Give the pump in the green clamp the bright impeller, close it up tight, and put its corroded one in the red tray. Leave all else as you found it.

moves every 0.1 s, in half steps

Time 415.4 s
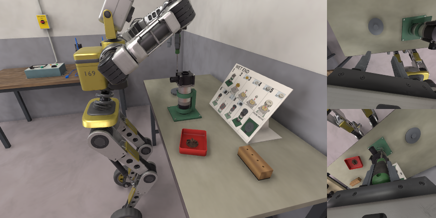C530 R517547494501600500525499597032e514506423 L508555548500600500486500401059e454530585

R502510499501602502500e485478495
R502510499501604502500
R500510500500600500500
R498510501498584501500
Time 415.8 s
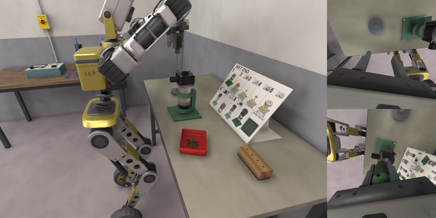C530 R517547493501600501584499554032e510501422 L508555548500600500486500401059e454530585

R500510500498566501500
R500510500500558500500
R500510500500556500500
R500510500500556500500e487484501
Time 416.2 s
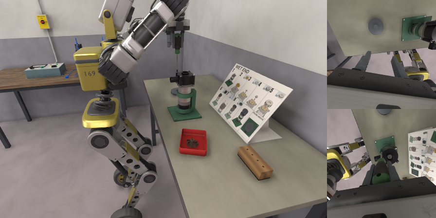C530 R517547493501600501599499513032e508498422 L508555548500600500486500401059e454530585

R500510500500552500500e487484501
R500510500500532500500e492492503
hold
hold
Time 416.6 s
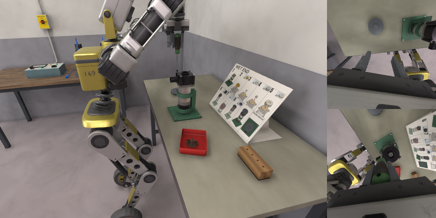C530 R517547493501600501600499494032e506496422 L508555548500600500486500401059e454530585

hold
R500510500498508501500
R500510500498516501500
R500510500500518500500
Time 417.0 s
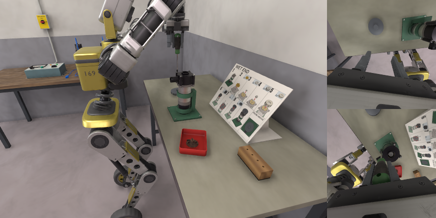C530 R517547493501600501599499487032e505496422 L508555548500600500486500401059e454530585

R500510500500516500500
R500510500498516501500
R501510502498518501500
R500510500498518501500
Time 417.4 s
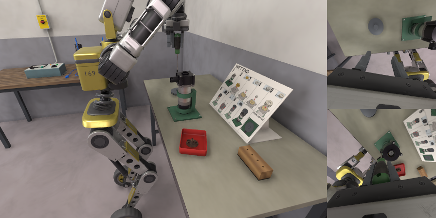C530 R517547494501600500597500476032e505495422 L508555548500600500486500401059e454530585

R500510500500518500500
R500510500500518500500
R500510500498520501500
R500510500498520501500
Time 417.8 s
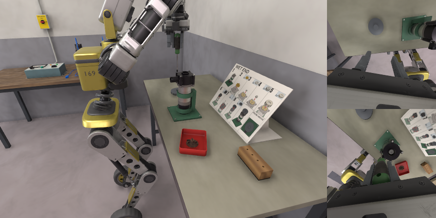C530 R517547494501600500593499464032e504494423 L508555548500600500486500401059e454530585

R500510500500518500500
R500510500500514500500
R500510500498510501500
R500510500498510501500
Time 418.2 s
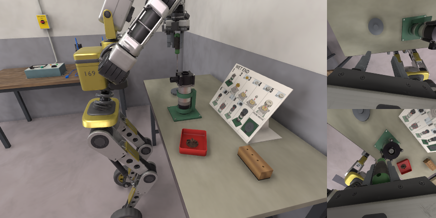C530 R517547494501600500591499457032e503494423 L508555548500600500486500401059e454530585

hold
R500510500501508502500
R500510500501510502500
R500510500498514501500
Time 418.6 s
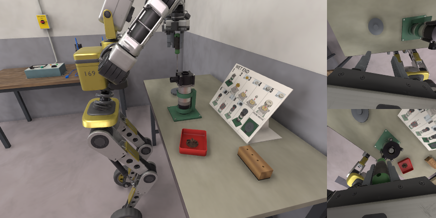C530 R517547493501600501588500453032e503494422 L508555548500600500486500401059e454530585

R501510502498516501500
hold
R500500500500500500500
hold
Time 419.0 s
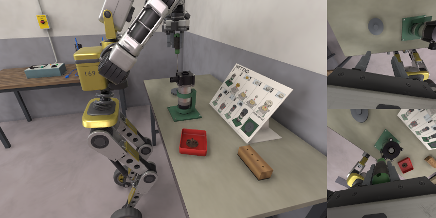C530 R517547494501600500589499454032e503493423 L508555548500600500486500401059e454530585

hold
hold
hold
R500500500500496500500
R500498500500490500500
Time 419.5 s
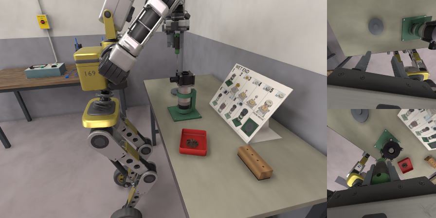C530 R517547494501600500589499455032e503494423 L508555548500600500486500401059e454530585

R500492500500492500500
R502482499
R503470498501494502500
R505468497499486503500
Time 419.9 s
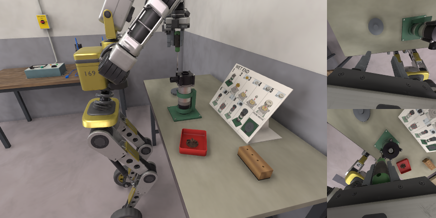C530 R517544493501600500591500459032e503493423 L508555548500600500486500401059e454530585

R512478492498466501500
R520492487500442500500
R530498480500420500500
R535500477500404500500e530524483
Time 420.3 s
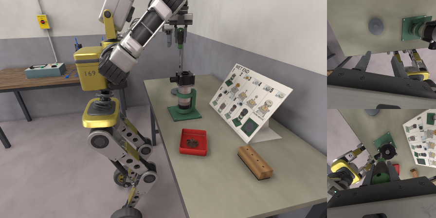C530 R522541491500600500600500499032e507497421 L508555548500600500486500401059e454530585

R537500476501396502500e527524483
R537500476500396500500
R539498475500396500500
R537498476500396500500
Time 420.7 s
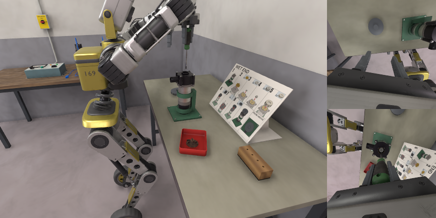C530 R530541485500600500571500570032e513502417 L508555548500600500486500401059e454530585

R537498476500398500500
R535500477500402500500e515518490
R529500482500420500500
R520500487499442498500e503504493
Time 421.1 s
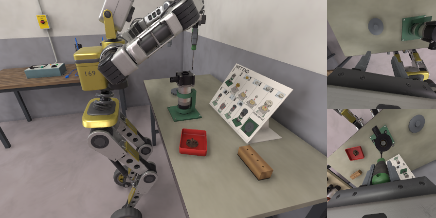C530 R538541480500600500509500600032e516507415 L508555548500600500486500401059e454530585

R510498493499468498500e499498498
Re498498501
R500500500500498500500
hold
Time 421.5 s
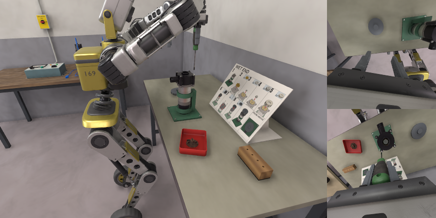C530 R539540480500600500494500600032e516507414 L508555548500600500486500401059e454530585

hold
R499518503
R500536504
R502538503
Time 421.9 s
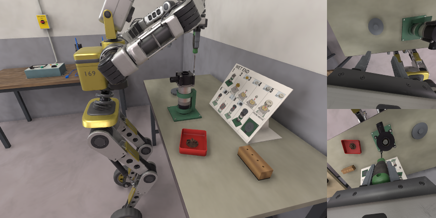C530 R539545480500600500494500600032e518509414 L508555548500600500486500401059e454530585

R502526499500508500500
R500512500500548500500
R500512500500590500500e492486498
R500510500501608502500e489480498
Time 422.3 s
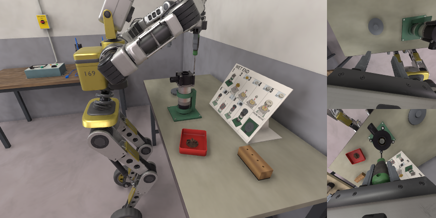C530 R539547480500600500539500592032e517508413 L508555548500600500486500401059e454530585

R500510500501612502500e489482498
R498510501500614500500
R498510501498614501500
R498510501499612503500
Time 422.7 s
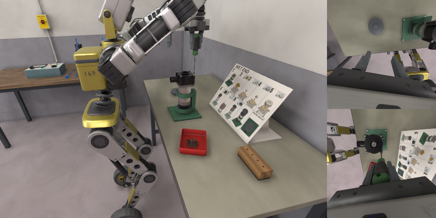C530 R539547480500600500595500532032e514504413 L508555548500600500486500401059e454530585

R498510501501612502500e485480503
R498510501500614500500e482476505
R497510502498614501500e481480507
R498510501499614503500e481480507
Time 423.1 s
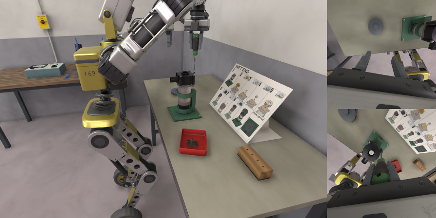C530 R539547480500600500586500450032e510499414 L508555548500600500486500401059e454530585

R498510501501614502500
R497510502500614500500
R498510504498614501500
R499510503499612503500
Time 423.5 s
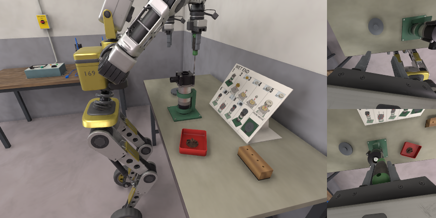C530 R539547480501600500518500402032e505494416 L508555548500600500486500401059e454530585

R499510503499612503500e474482519
R499510503500614500500e474482519
R498510504498614501500e486490511
R499510503500614500500e498498504
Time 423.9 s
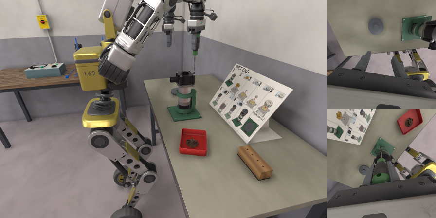C530 R539547480500600500438500421032e501491419 L508555548500600500486500401059e454530585

R499508503501606502500e496498505
R501498502501566502500e494498506
R499488503501516502500
R498486501500456500500
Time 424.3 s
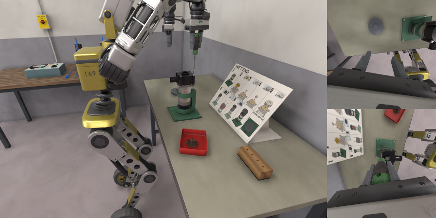C530 R539545480500600500416500446032e500490420 L508555548500600500486500401059e454530585

R499490498500410500500
R500498500501390502500
R500500500500388500500
R499500498500388500500
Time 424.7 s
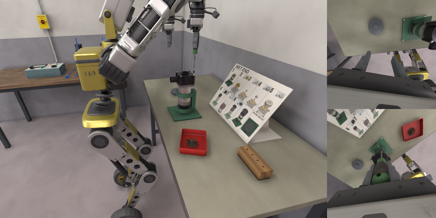C530 R539545480500600500482500402032e505494416 L508555548500600500486500401059e454530585

R499500498500386500500e518516491
R502500499500386500500e513510494
R500498500500386500500
R500500500501386502500
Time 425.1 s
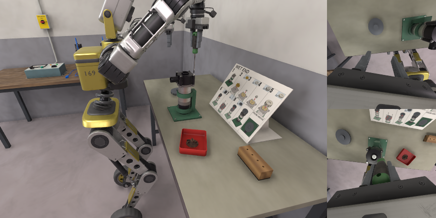C530 R539545480500600500564500423032e509498415 L508555548500600500486500401059e454530585

R502500499501388502500e517520494
R502500499500388500500
R500500500500386500500
R500500500500386500500
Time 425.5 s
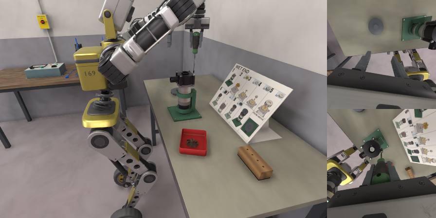C530 R539545480500600500600500498032e513502414 L508555548500600500486500401059e454530585

R503500501501386502500
R500500500501386502500e512516500
R500500500500388500500
R500498500500386500500
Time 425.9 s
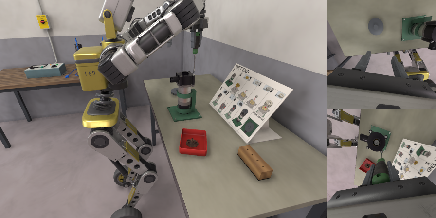C530 R539545480500600500567500574032e516506414 L508555548500600500486500401059e454530585

R501500502500386500500
R501500502500386500500
R498500501500386500500e504508502
R498500501500386500500e498496501
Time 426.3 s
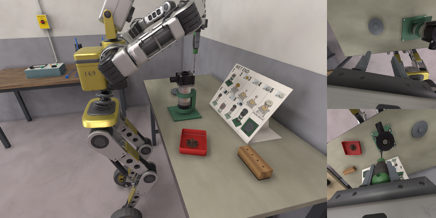C530 R539545480500600500487500599032e518510414 L508555548500600500486500401059e454530585

R500498500500394500500
R500498500500434500500
hold
hold
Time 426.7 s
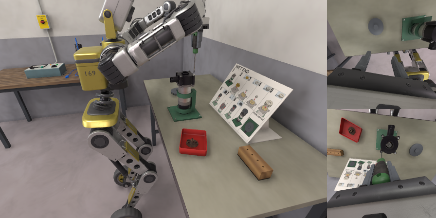C530 R539545480500600500449500586032e519511414 L508555548500600500486500401059e454530585

R500500500500500500500
hold
R500502500
R500512500
R502524499500508500500
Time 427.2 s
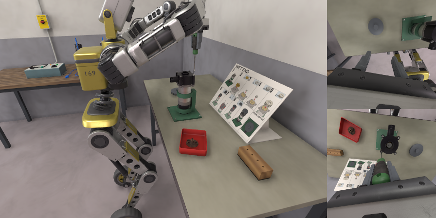C530 R539546480500600500450500586032e519511414 L508555548500600500486500401059e454530585

R502518499500548500500e498496494
R500510500500590500500e491486497
R500510500498610501500e489484498
R500510500499614503500e492484498
